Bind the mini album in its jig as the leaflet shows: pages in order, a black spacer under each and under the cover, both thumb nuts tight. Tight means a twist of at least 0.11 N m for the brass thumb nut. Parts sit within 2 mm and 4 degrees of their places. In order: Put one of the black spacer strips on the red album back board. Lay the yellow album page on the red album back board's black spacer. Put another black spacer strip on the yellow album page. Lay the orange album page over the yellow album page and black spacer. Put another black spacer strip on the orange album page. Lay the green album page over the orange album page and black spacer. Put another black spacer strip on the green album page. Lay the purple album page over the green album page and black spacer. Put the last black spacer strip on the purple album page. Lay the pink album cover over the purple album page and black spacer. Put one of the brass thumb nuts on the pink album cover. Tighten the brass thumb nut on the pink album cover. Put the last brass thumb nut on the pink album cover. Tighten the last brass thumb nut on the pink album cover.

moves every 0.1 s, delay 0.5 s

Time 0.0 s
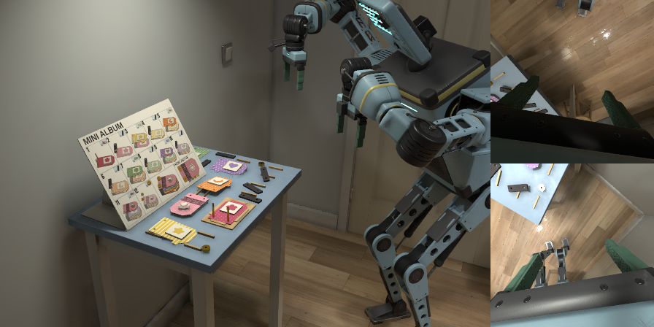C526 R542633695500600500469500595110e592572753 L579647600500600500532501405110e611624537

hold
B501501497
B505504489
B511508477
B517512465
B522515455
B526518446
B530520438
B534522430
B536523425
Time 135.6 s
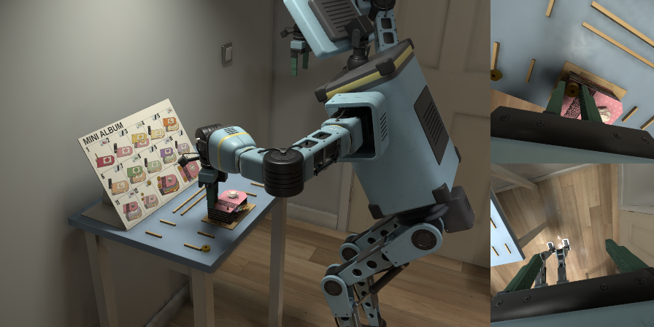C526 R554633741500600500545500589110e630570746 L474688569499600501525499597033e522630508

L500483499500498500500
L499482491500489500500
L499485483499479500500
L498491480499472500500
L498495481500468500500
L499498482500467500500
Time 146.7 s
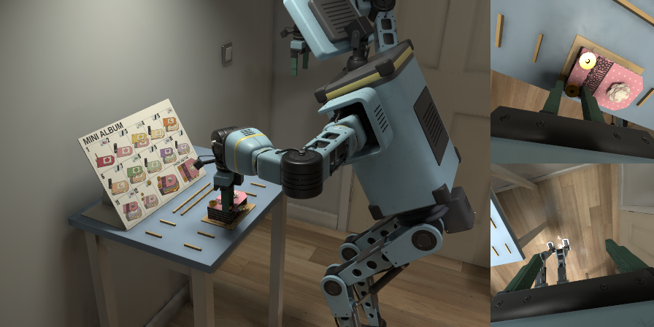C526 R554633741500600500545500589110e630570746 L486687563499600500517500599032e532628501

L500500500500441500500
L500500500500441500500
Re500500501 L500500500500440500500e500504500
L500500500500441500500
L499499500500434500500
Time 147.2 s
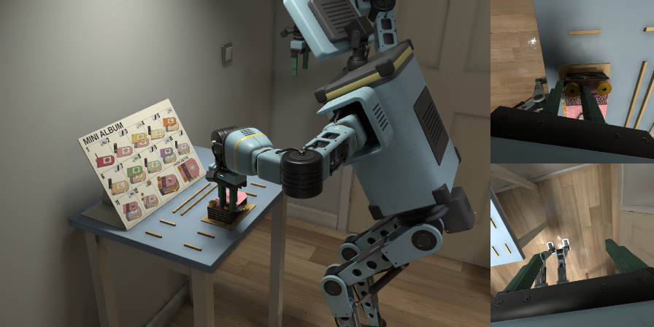C526 R554633741500600500546500589110e630570746 L486687563499600500420499560032e532627501

L500500500500433500500
L501500500500438500500
L500500500500440500500
L500500500500441500500
L500500500501441500500
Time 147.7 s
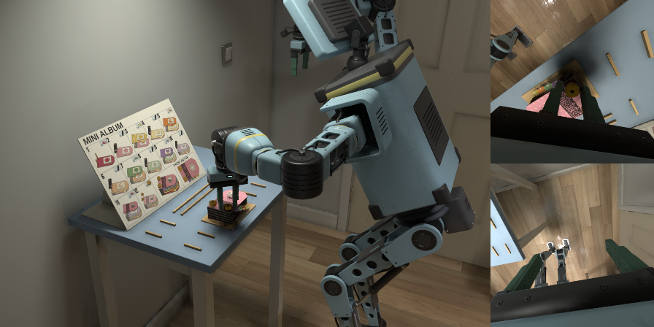C526 R554633741500600500546500589110e630570746 L486687563499600500408499462032e532628501

L500500500501440500500
L500500500500440500500
L500500500500440500500
L500500500500441500500
L500500500500440500500
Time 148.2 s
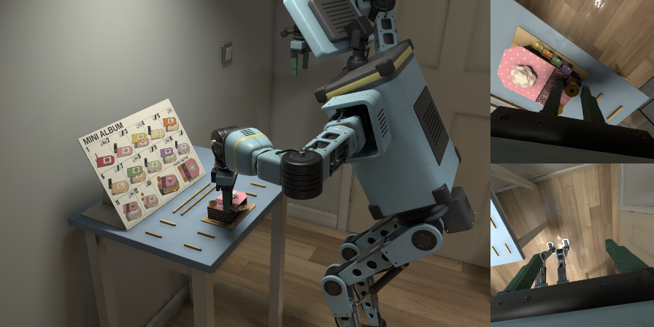C526 R554633741500600500546500589110e630570746 L486687563499600500498500400032e532628501

L500500500500441500500
L500500500500445500500
L500500500500465500500
L500500500500487500500
hold
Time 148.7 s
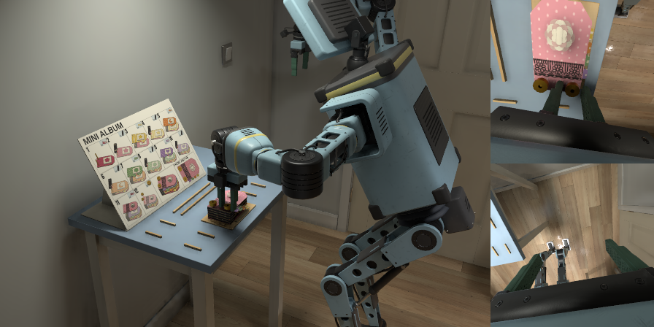C526 R554633741500600500546500589110e630570746 L486687563499600500589501454032e532628501

hold
L500500500500525500481
L500500500500549500500
L500501500500558500500
L500501500500559500500
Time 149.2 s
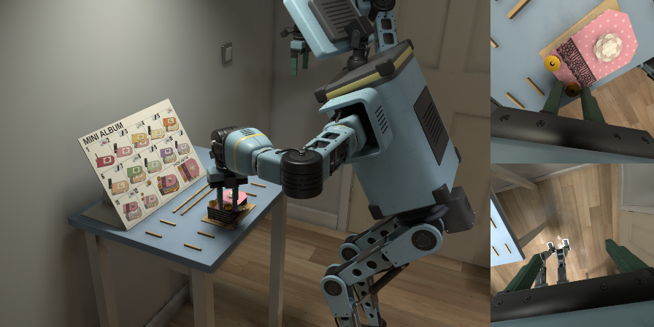C526 R554633741500600500546500589110e630570746 L486687563500600500596500527032e532628501

L500501500500560500500
L500501500500559500500
L500501500500559500500
L500501500500560500500
L500501500500559500500
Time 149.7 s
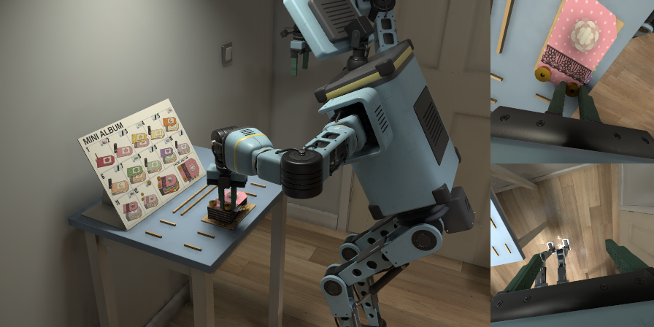C526 R554633741500600500546500589110e630570746 L486687563499600500596501471022e532628501

L500501500500559500500
L500501500500559500500
L500501500500559500500
L500501500500559500500
L500501500500559500500
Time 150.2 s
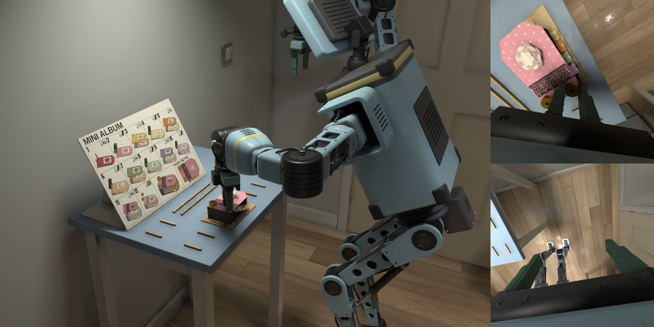C526 R554633741500600500546500589110e630570746 L486687563499600500518500402022e532627501

L500501500500559500500
L500501500500560500500
L500501500500560500500
L500501500499559500500
L500501500500559500500
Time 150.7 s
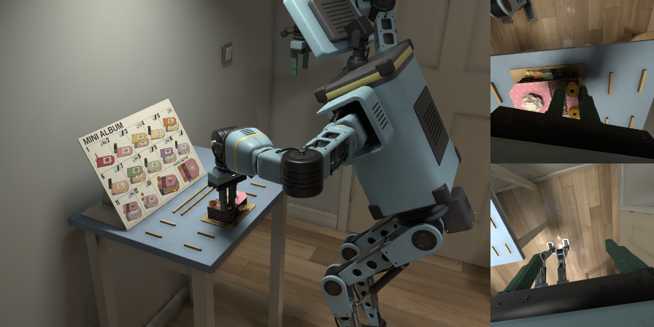C526 R554633741500600500546500589110e630570746 L486687563499600501421500439022e532627501

L500501500500560500500
L500501500500560500500
L500501500500559500500
L500501500500559500500
Re499500500 L500501500500559500500e501503500
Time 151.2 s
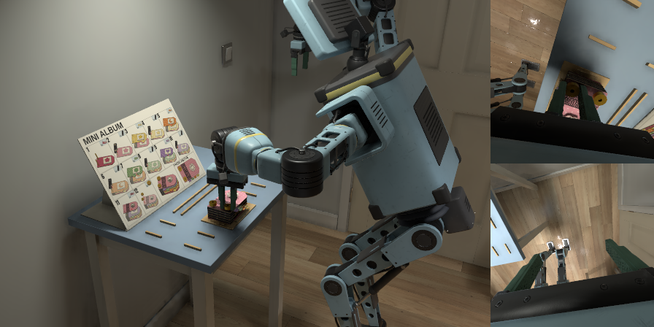C526 R554633741500600500546500589110e630570746 L486687563499600500409499542022e532627501

L500501500500559500500
L500501500500558500514
L500501500500539500509
L500500500500513500500
L500499500500480500500
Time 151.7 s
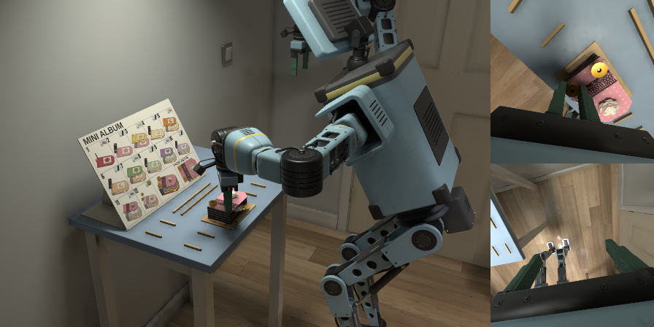C526 R554633741500600500546500589110e630570746 L486687563500600500496500600022e532627501

L500500500500454500500
L499500500500443500500
L499500500500440500500
L500500500500441500500
L500500500500441500500
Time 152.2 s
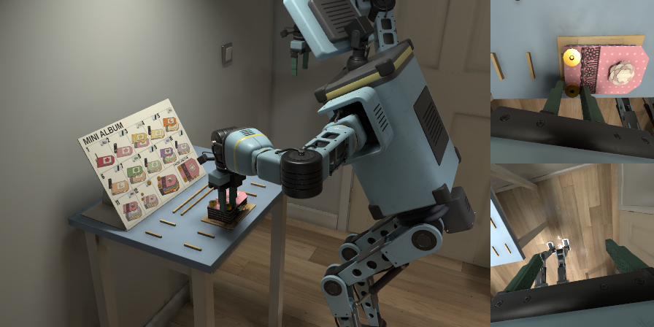C526 R554633741500600500546500589110e630570746 L486687563500600500566500575031e532627501

L500500500500440500500
L500500500500440500500
L500500500500440500500
L500500500500441500500
L500500500500440500500
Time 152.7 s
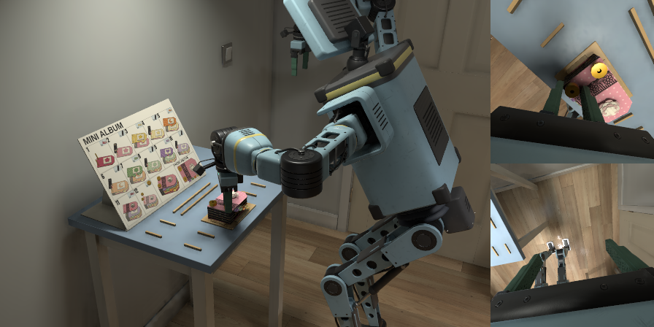C526 R554633741500600500546500589110e630570746 L486687563500600500475500597031e532627501

L500500500500441500500
L500500500500441500500
L500499500500440500500
L500500500500440500500
L500500500500440499500
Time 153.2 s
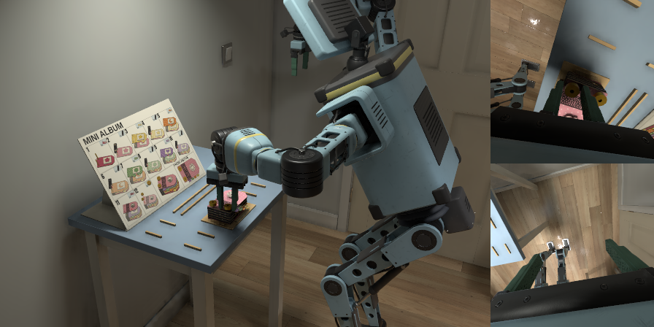C526 R554633741500600500546500589110e630570746 L486687563499600501402499521031e532627501

L500500500500441499500
Re499500500 L500500500500441500500e500504500
L500500500500441500500
L500499500500435500500
L501500500500436500500
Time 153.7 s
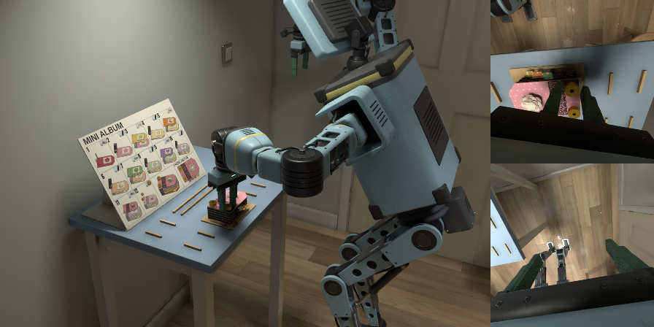C526 R554633741500600500546500589110e630570746 L486687563499600500437500422031e532627501

L500500500500440500500
L500500500500440500500
L500500500500441500500
L500500500500441500500
L500500500500445500500
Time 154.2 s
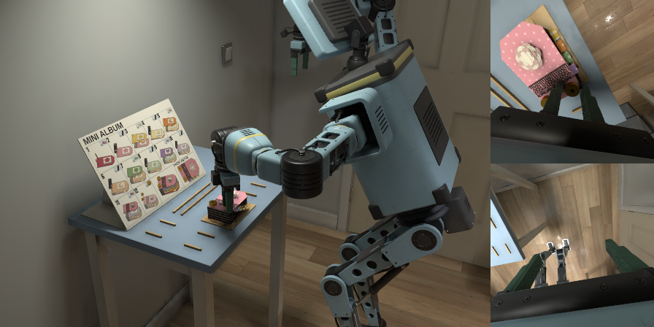C526 R554633741500600500546500589110e630570746 L486687563500600500540501408031e532628501

L500500500500465500500
L500500500500487500500
hold
L500500500500500500500
hold
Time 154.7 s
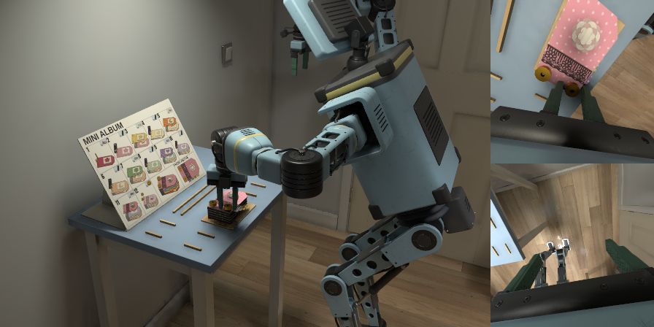C526 R554633741500600500545500589110e630570746 L486687563500600500600500494031e532627501

L500500500500504500481
L500501500500524500500
L500501500500546500500
L500501500500557500500
L500501500500559500500
L500501500500559500500
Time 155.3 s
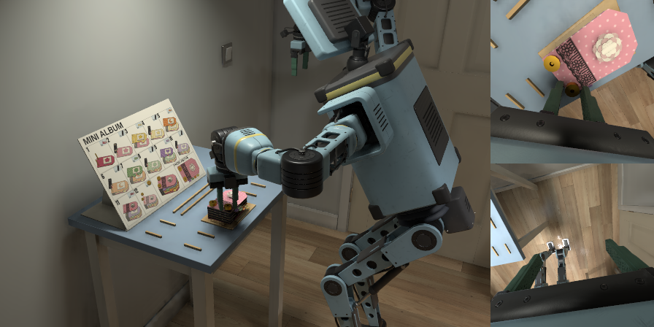C526 R554633741500600500546500589110e630570746 L486687563500600501597500526031e532627501

L500501500500559500500
L500501500500559500500
L500501500500559500500
L500501500500559500500
L500501500500560500500
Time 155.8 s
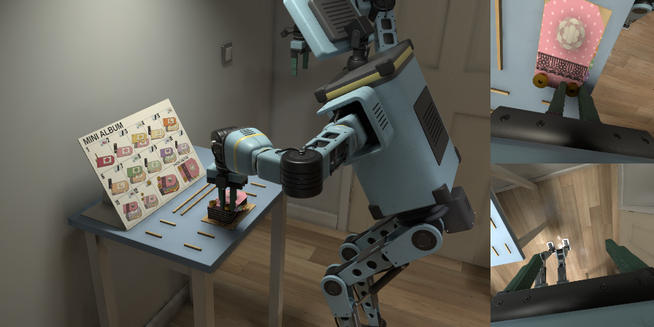C526 R554633741500600500546500589110e630570746 L486687563500600500587500450022e532627501

L500501500500559500500
L500501500500559500500
L500501500500559500500
L500501500500559500500
L500501500500559500500
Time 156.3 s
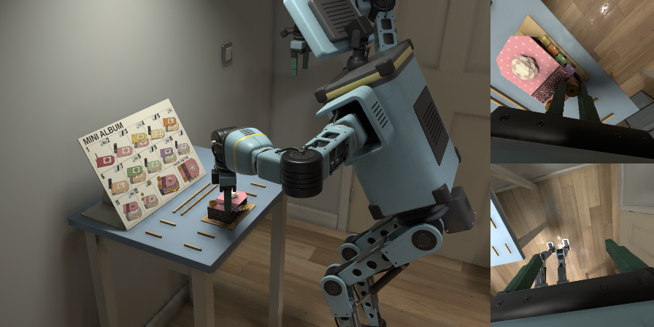C526 R554633741500600500546500589110e630570746 L486687563499600500496500400021e532627501

L500501500500559500500
Re499500500 L500501500500559500500e500504500
L500501500500559500500
L500501500500564500500
L500501500500563500500
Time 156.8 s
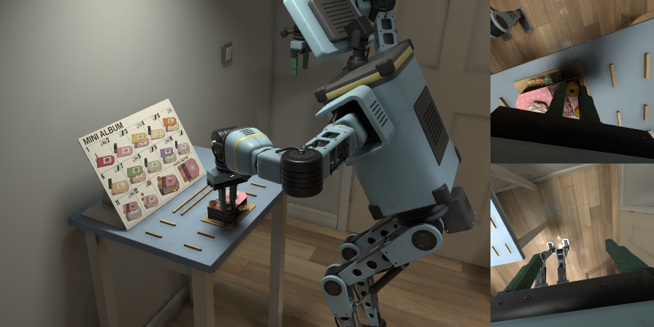C526 R554633741500600500546500589110e630570746 L486687563499600500409499458021e532627501

L500501500500560500500
L500501500500558500500
L500501500500559500500
L500501500500559500500
L500501500500559500500
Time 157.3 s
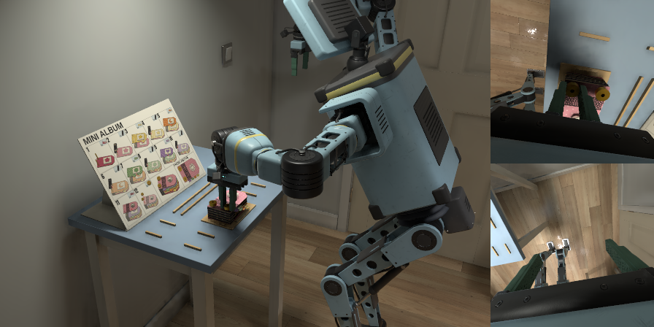C526 R554633741500600500545500589110e630570746 L486687563499600501420499560021e532628501

L500501500500556500515
L500501500500537500510
L500501500500513500500
L499500500500481500500
L499499500500455500500
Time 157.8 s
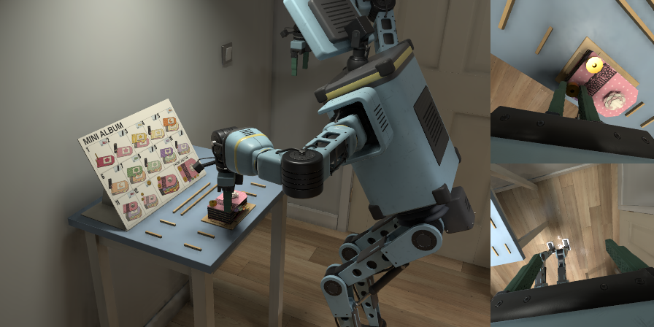C526 R554633741500600500545500589110e630570746 L486687563499600501517499599021e532627501

L500499500500442500500
L501500500500440500500
L500500500500440500500
L500500500500441500500
L500500500500441500500
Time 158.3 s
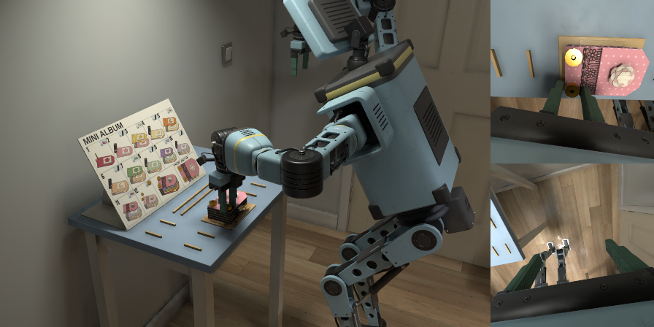C526 R554633741500600500546500589110e630570746 L486688563500600501557500582031e532627501

L500500500500441500500
L500500500500440500500
L500500500500440499500
L500500500500441499500
L500500500500441500500
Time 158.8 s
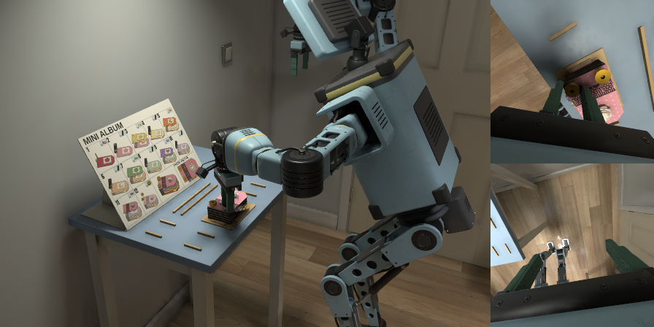C526 R554633741500600500546500589110e630570746 L486687563499600501453499588031e532627501

L500500500500440500500
L500500500500440500500
L500500500500441500500
L500500500500440500500
Re499500500 L500500500500440500500e500504500
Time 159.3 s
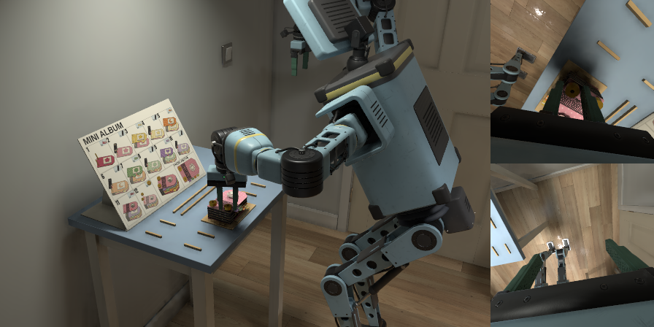C526 R554633741500600500546500589110e630570746 L486687563500600501400500499031e532627501

L500500500500441500500
L499499500500436500500
L500501500500437499500
L500500500500440500500
L500500500500441500500
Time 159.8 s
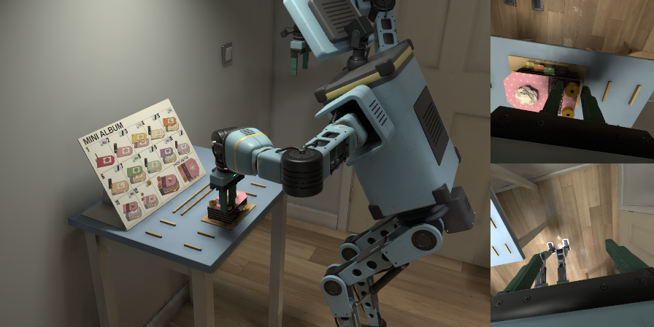C526 R554633741500600500546500589110e630570746 L486687563499600500456500410031e532627501

L500500500500440500500
L500500500500440500500
L500500500500441500500
L500500500500444500500
L500500500500465501500
